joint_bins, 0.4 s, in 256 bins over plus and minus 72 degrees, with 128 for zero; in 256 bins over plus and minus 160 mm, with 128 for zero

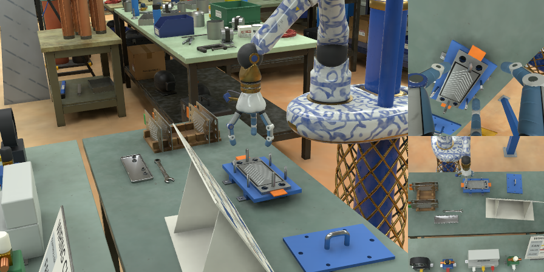R joints -59 34 -43 113 -146 -46 -3, 444 182 115, 1 3 -100, -100 0 -1, 101, tips 0 -59 146, 51 29 146, -50 29 146. Torso joints 592. Base. Camera 1025 1493 703, -29 -88 -37, -94 33 -5

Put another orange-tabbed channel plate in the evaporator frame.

144 121 124 137 125 130 107 130 128 135 128 118 122 128 137 122 128 128 128 128 128
